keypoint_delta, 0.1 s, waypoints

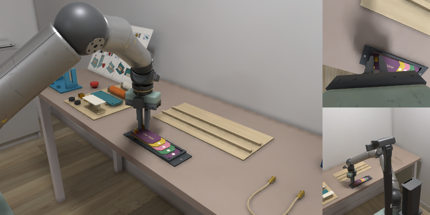R -61 475 892, 0 100 0, 93 0 -37, 14. Base. Camera 1315, 0 42 91, 100 0 0

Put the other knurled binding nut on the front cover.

R501501500512501495486500505 B500500500
